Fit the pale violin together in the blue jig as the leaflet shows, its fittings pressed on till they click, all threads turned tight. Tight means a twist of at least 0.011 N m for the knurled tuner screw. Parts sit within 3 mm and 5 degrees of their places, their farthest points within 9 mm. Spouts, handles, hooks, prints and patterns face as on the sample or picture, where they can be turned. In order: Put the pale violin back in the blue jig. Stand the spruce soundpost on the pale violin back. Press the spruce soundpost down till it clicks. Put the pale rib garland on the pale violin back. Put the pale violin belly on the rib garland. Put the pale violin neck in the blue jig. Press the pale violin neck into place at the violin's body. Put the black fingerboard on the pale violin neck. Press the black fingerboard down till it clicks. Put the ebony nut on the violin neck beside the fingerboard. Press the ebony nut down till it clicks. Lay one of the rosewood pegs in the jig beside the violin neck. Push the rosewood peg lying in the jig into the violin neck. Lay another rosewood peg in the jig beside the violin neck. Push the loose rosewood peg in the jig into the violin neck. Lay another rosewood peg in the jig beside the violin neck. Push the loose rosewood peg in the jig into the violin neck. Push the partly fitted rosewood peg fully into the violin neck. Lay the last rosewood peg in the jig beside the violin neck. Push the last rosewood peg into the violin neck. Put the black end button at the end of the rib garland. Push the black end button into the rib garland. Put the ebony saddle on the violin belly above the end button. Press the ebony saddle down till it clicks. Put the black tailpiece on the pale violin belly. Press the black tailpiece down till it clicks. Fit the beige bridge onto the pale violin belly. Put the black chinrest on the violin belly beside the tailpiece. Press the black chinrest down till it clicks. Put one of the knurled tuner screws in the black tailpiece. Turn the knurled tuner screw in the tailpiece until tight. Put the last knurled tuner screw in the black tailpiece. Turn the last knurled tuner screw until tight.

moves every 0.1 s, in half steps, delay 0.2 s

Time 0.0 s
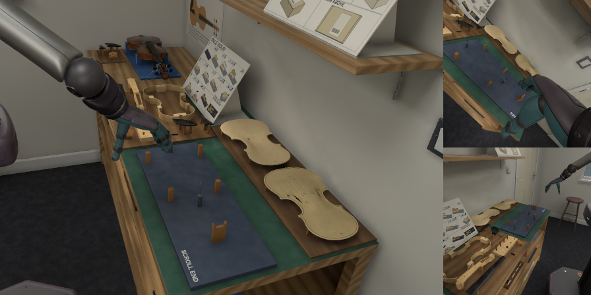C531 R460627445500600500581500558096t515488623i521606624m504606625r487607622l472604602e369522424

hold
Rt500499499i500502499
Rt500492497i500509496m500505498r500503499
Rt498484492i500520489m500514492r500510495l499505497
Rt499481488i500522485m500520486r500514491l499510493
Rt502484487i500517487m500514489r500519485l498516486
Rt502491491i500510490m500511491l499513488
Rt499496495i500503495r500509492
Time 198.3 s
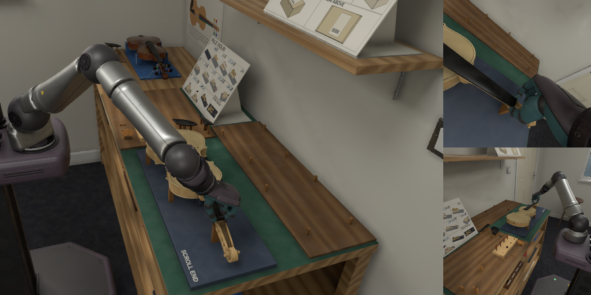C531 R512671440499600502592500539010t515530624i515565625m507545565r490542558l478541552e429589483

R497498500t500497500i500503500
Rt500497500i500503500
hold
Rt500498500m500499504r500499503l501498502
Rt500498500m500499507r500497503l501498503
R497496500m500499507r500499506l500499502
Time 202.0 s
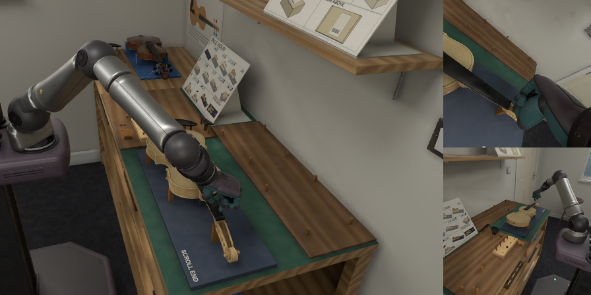C531 R512664440502600504592497539000t522545581i517549625m506543574r490540566l478539560e427587483

R489498494524498463500
R491498492523498465500
R494498495520498472500
R494498498
hold
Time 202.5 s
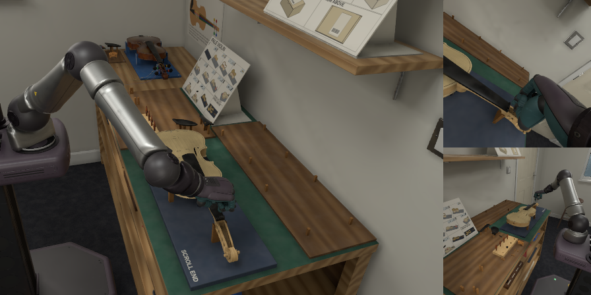C531 R511664439523596518588472537000t521545580i517548625m506543574r490540566l478539560e422586475

hold
hold
hold
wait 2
R497508503498502499500
R499518504
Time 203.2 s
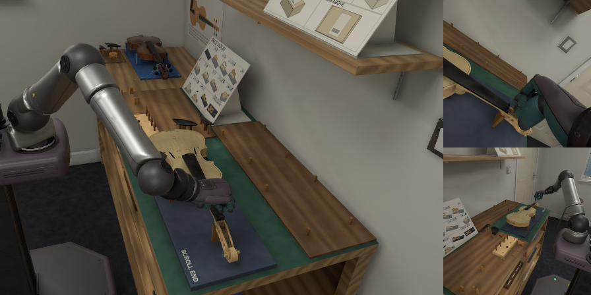C531 R511664439526594521587468537000t521545580i517548625m506543574r490540566l478539560e421586473

R498524506
R497524503
R496520502
R497516500
R497512500
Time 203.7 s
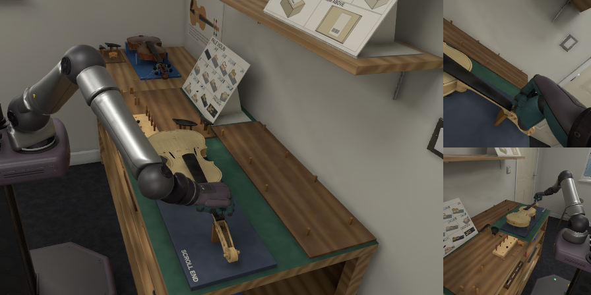C531 R511668440527594520587468536000t521545580i517548625m506543574r490540566l478539560e422587473

R497516500
R497518500
R497522500
hold
hold
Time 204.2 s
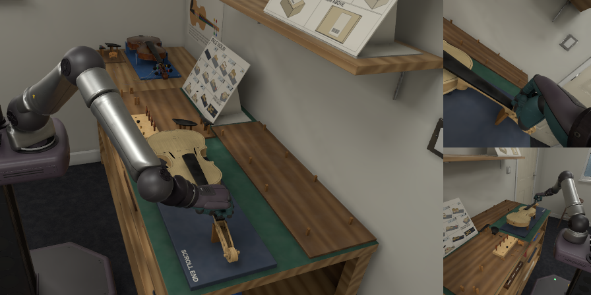C531 R511669440528594520587467536000t521545580i517547624m506543574r490540566l478539560e422588472

hold
R499512502
R499502502i500502501
R499490502
R500478503
R500466503
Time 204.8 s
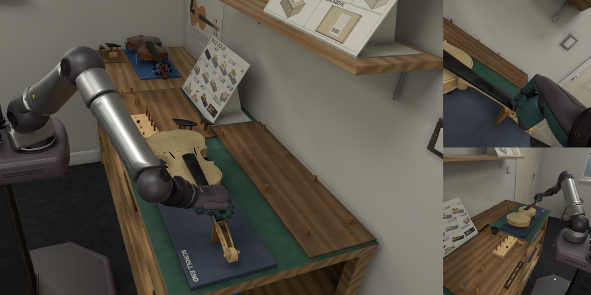C531 R511669439527594520587467536000t521544580i518547624m506543574r490540566l478539560e422588473

R497460503
R496470502i500501500
hold
R497492500
Ri499502501
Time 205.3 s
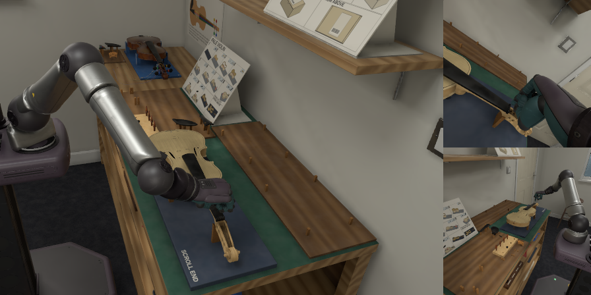C531 R511663440527594520587468536000t521544580i518546624m506543574r490540566l478539560e421586474

Ri499502501
hold
hold
R497492500
R497482500
R497470500
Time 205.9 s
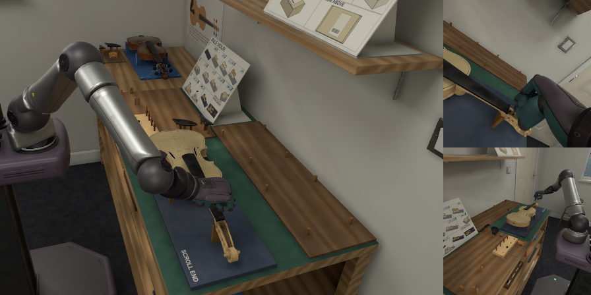C531 R511663440527594520587468536000t521544580i517547624m506543574r490540566l478539560e421586474

R496460502
R497462503
R497468503
R499478502
hold
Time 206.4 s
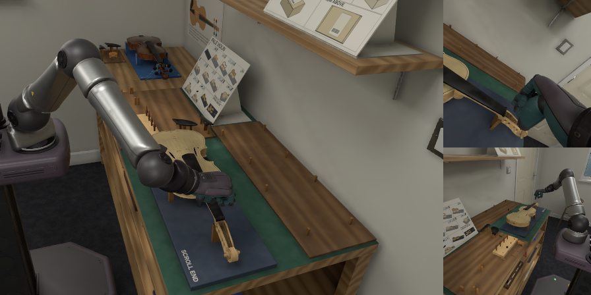C531 R511658440527594520587467536000t521544580i517547624m506543574r490540566l478539560e419583475

hold
hold
hold
Rt500500502i500504501m500500501
Rt499499516i498518504m500501512
Rt497483537i499537504m499512533
